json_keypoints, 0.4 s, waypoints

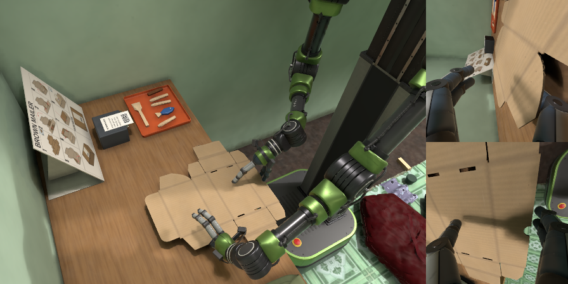R 425 -17 7, 39 0 -92, -92 0 -39, 126, tips 0 -73 145, 12 71 146, -12 71 147. L 688 94 65, 26 -95 -17, -4 17 -98, 78, tips 0 48 145, 12 -47 147, -12 -47 147. Base. Camera 915 513 1019, -34 -56 -76, -88 46 5
{"right": {"points": [377.8, -16.7, 117.8, 491.9, -17.0, 35.8, 357.4, -16.5, -21.2], "thumb": [0.0, -72.5, 145.3], "index": [11.5, 71.2, 146.2], "middle": [-11.5, 71.2, 146.9]}, "left": {"points": [657.4, 208.5, 85.4, 686.0, 102.6, 16.3, 690.4, 86.2, 112.8], "thumb": [0.0, 48.3, 144.9], "index": [11.5, -46.8, 147.0], "middle": [-11.5, -46.8, 147.0]}, "base": [0.0, 0.0, 0.000]}

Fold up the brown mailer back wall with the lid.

{"right": {"points": [386.0, -23.1, 93.7, 500.1, -23.5, 11.7, 365.6, -23.0, -45.3], "thumb": [0.0, -73.1, 145.3], "index": [11.5, 71.6, 146.5], "middle": [-11.5, 71.8, 147.4]}, "left": {"points": [657.3, 208.5, 85.4, 685.8, 102.7, 16.1, 690.2, 86.2, 113.1], "thumb": [0.0, 48.1, 144.8], "index": [11.5, -47.2, 147.0], "middle": [-11.5, -47.2, 147.0]}}
